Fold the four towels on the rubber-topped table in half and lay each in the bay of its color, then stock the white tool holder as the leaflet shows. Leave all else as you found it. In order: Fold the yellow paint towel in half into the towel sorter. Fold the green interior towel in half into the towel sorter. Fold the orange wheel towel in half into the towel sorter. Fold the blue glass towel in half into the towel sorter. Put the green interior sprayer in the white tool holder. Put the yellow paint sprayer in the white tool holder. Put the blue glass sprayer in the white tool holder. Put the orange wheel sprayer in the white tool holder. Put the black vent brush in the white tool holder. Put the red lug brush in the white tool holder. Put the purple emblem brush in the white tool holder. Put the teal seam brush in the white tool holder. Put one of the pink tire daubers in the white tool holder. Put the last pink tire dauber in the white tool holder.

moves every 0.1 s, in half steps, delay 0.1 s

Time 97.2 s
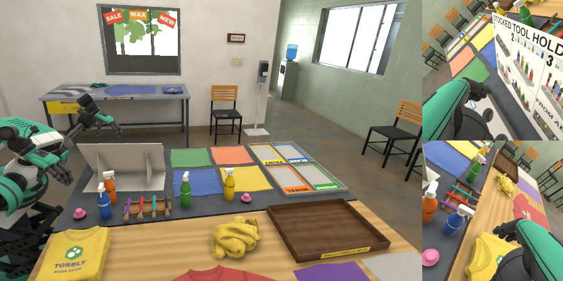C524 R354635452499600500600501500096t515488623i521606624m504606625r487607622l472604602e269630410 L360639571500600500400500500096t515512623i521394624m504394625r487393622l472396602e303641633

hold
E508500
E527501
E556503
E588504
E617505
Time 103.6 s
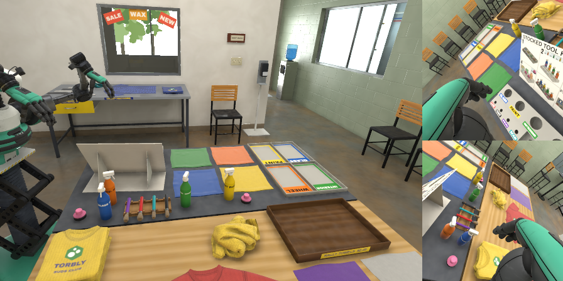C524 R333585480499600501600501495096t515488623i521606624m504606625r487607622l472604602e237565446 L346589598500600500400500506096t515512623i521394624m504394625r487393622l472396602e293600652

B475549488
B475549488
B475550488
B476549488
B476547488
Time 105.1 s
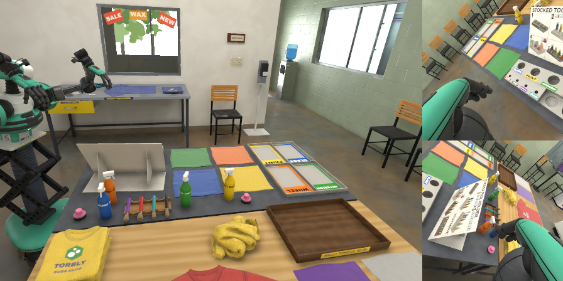C524 R298585535499600500599501484096t515488623i521606624m504606625r487607622l472604602e198565513 L323589652501600499401501517096t515512623i521394624m504394625r487393622l472396602e276600712

B497505499
B499503498
B500506495
B501511491
B501517487
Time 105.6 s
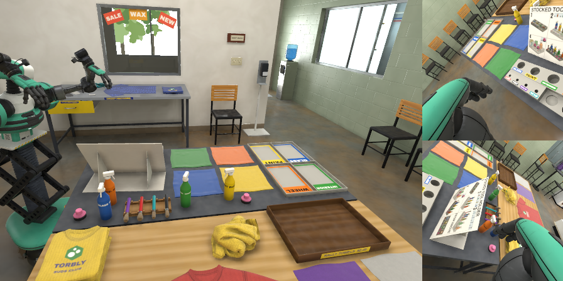C524 R296585536499600501598501482096t515488623i521606624m504606625r487607622l472604602e196565517 L323589652500600500402500518096t515512623i521394624m504394625r487393622l472396602e277600715

B501522482
B502527477
B503532473
B503537470
B503541466
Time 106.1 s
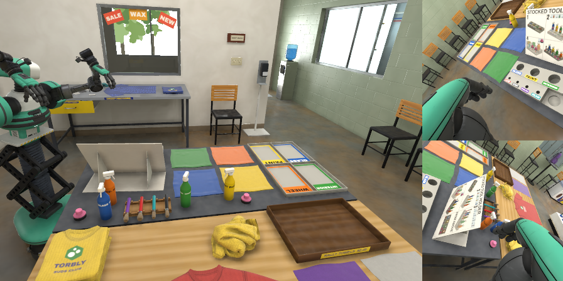C524 R292585542499600501597501474096t515488623i521606624m504606625r487607622l472604602e191565530 L329589656500600500404501526096t515512623i521394624m504394625r487393622l472396602e286600721

B503545462
B504550459
B504553456
B505556454
B505559452
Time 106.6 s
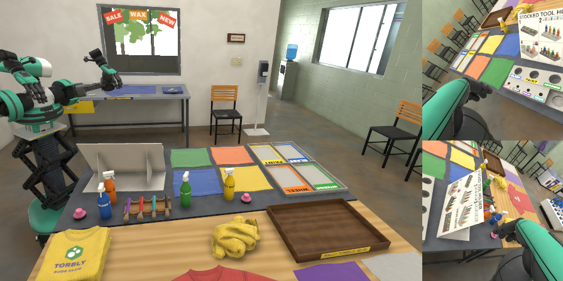C524 R285585554500600501592501460096t515488623i521606624m504606625r487607622l472604602e184565555 L339589660500600500409501541096t515512623i521394624m504394625r487393622l472396602e306600730

B505562449
B506563447
B506565446
B506566446
B506566445
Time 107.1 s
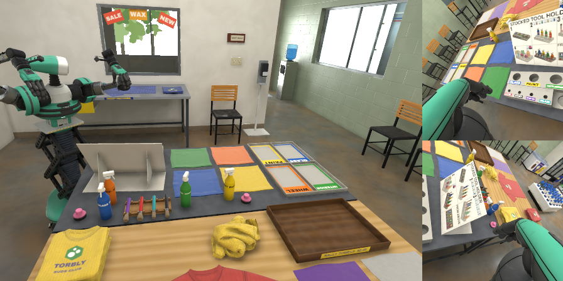C524 R280585569500600501582501443096t515488623i521606624m504606625r487607622l472604602e181565590 L353589664500600500418501558096t515512623i521394624m504394625r487393622l472396602e334600739

B506566445
B506566446
B506566446
B506564447
B506562448
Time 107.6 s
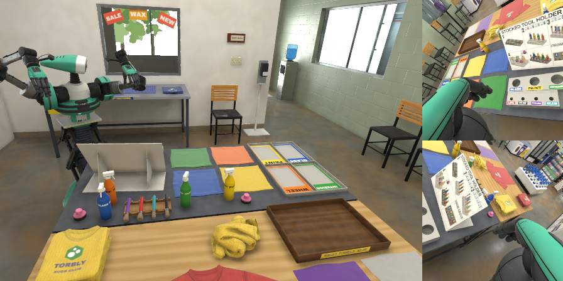C524 R277585587500600501569501427096t515488623i521606624m504606625r487607622l472604602e185565628 L369589664500600499432501573096t515512623i521394624m504394625r487393622l472396602e365600741

B506560450
B505558452
B504555455
B504552457
B504549460
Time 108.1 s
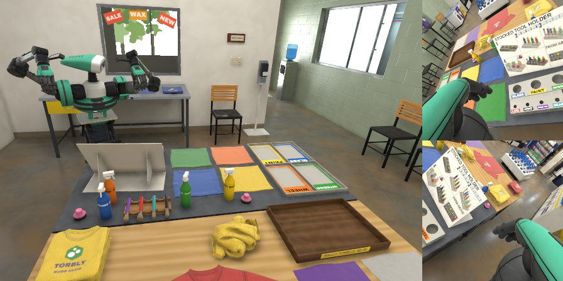C524 R279585602500600501554501416096t515488623i521606624m504606625r487607622l472604602e195565660 L382589662500600499446500584096t515512623i521394624m504394625r487393622l472396602e393600738

B503544463
B503540467
B503535471
B502530475
B501525479
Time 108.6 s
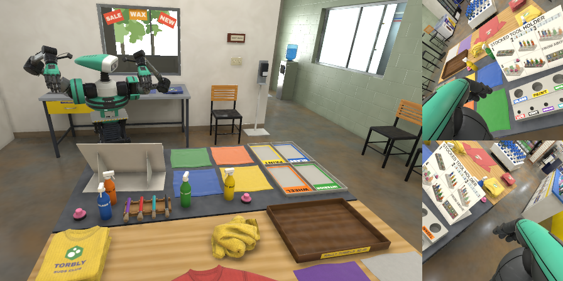C524 R281585613500600501543501410096t515488623i521606624m504606625r487607622l472604602e205565682 L391589659500600499457500591096t515512623i521394624m504394625r487393622l472396602e413600733

B501521483
B501515488
B500510493
B500504497
B501503499
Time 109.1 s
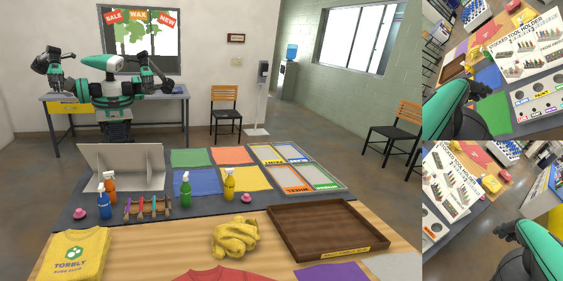C524 R282585617500600501539501408096t515488623i521606624m504606625r487607622l472604602e211565691 L395589657500600499462500592096t515512623i521394624m504394625r487393622l472396602e421600730

B502506499
B503512498
B504517498
B506523498
B507528498
